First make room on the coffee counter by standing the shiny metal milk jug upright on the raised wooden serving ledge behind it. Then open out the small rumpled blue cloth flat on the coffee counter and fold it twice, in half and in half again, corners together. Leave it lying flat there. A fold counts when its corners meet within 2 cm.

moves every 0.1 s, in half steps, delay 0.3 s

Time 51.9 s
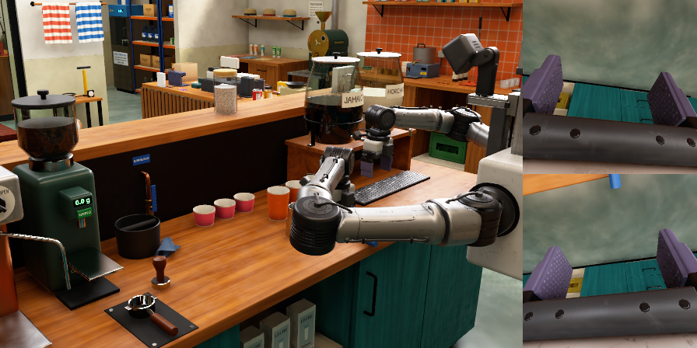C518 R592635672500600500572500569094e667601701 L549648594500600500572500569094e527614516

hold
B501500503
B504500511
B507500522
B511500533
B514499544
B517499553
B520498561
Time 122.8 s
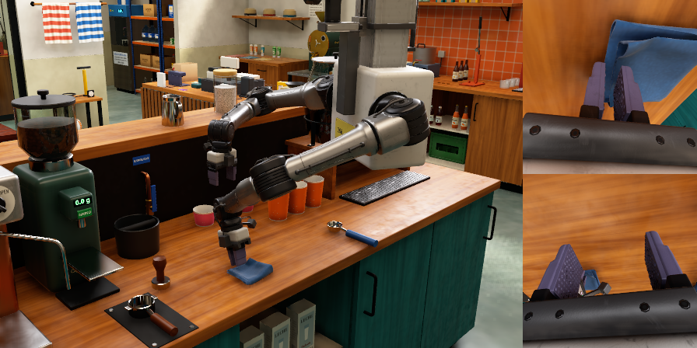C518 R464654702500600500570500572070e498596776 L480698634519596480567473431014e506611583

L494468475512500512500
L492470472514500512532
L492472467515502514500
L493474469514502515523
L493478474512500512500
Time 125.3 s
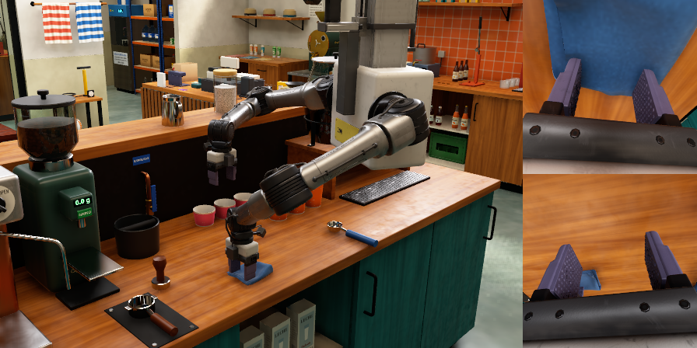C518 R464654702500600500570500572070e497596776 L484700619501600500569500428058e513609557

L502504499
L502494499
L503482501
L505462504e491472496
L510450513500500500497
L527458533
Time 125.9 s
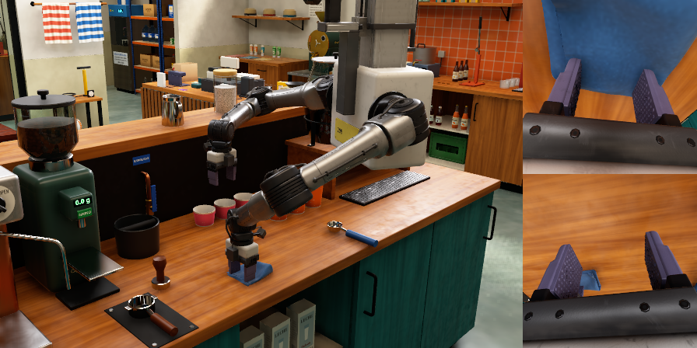C518 R464654702500600500570500572070e497596776 L484700619500600500569500428058e514609557

L548476553
L554498558
L545514547
L528528527
L510534508
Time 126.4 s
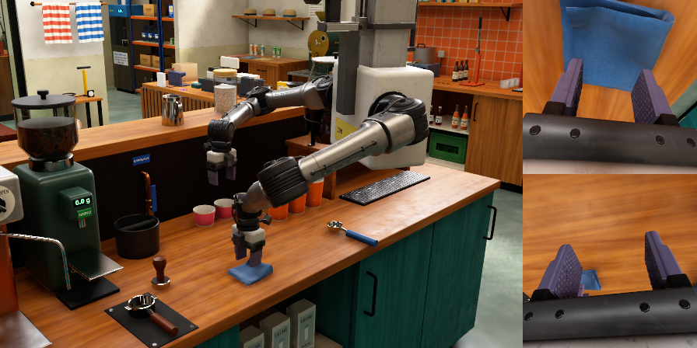C518 R464654702500600500570500572070e497596776 L490691625500600500569500428055e511604557

L500532500
L499526498
L500522500
L500518500
L500512500
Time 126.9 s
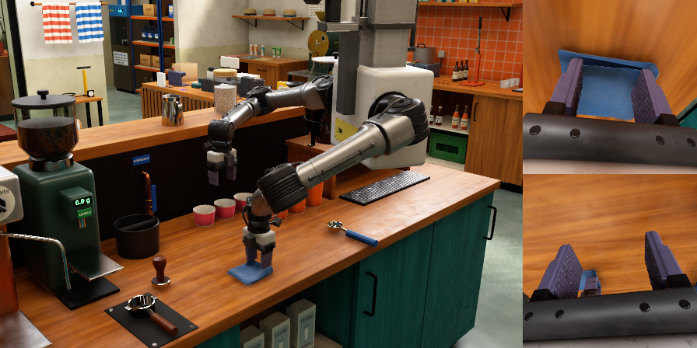C518 R464654702500600500570500572070e497596776 L496697632500600500569500428055e512611562

hold
hold
L502502499
L502492499
L502480499
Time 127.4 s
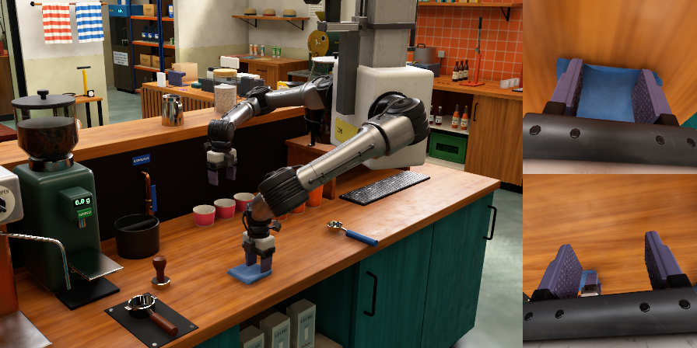C518 R464654702500600500570500572070e497596776 L496701632500600500569500428054e512613563

L499460498e490470492
L494444494500500500505
L485434483
L476432472499500498510
L464428461
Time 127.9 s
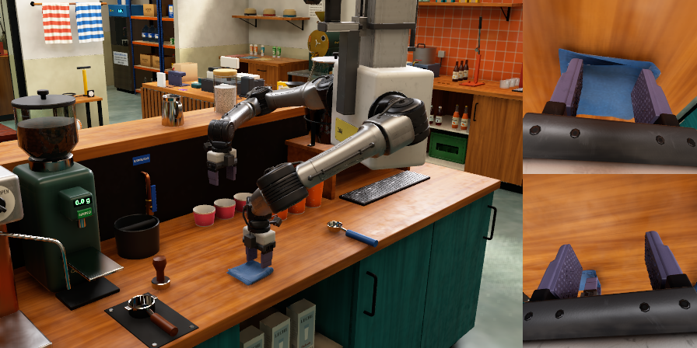C518 R464654702500600500570499572070e497596776 L496695632500600500569500428055e511610562

L457428456500500500511
L459434455
L464444461
L474460473
L483476484
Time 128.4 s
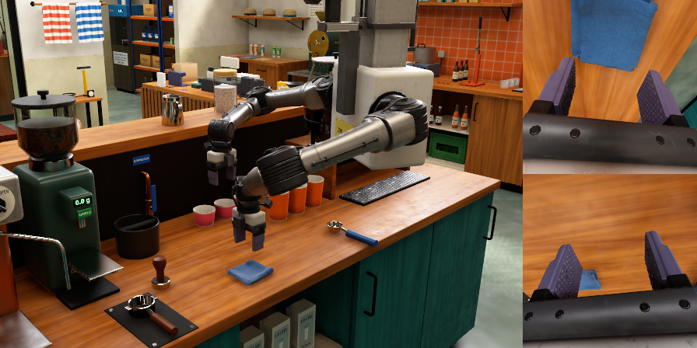C518 R464654702500600500570500572070e498596776 L488676622500600500569500428069e511596553

L493488492
hold
hold
hold
hold
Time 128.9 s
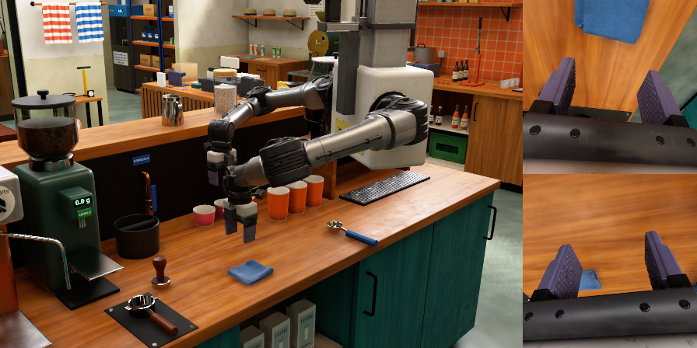C518 R464654702500600500570500572070e498596776 L483668617500600500569500428069e512589548

hold
hold
hold
hold
hold
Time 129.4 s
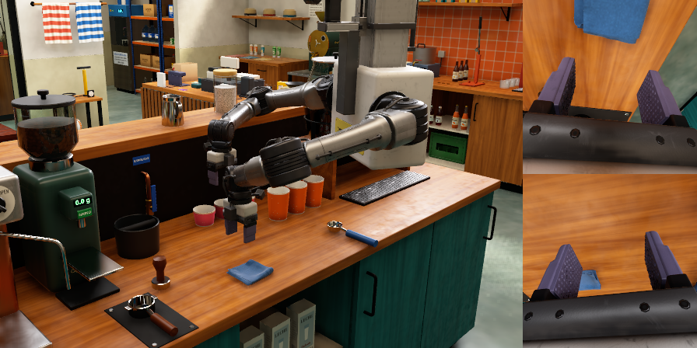C518 R464654702500600500570500572070e497596776 L483668617500600500569500428069e512589548

hold
hold
hold
hold
hold
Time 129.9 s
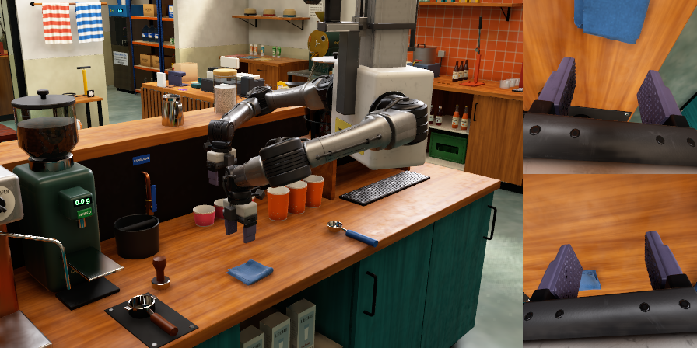C518 R464654702500600500570500572070e497596776 L483668617500600500569500428069e512589548

done
